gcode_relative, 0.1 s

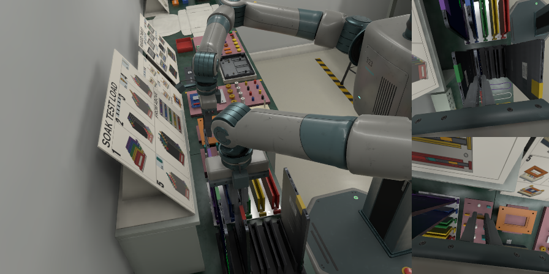R 619 -171 153, 8 0 -100, -6 -100 0, 20. L 613 233 234, 0 0 -100, -100 5 0, 7. Camera 720 712 893, -8 -75 -65, -97 20 -11

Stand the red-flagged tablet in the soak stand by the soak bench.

T1 G91 G1 X0.0 Y0.0 Z0.0 A0.0 B0.0 C0.0 S0.4
T2 G91 G1 X0.0 Y0.0 Z0.0 A0.0 B0.0 C0.0 S0.4
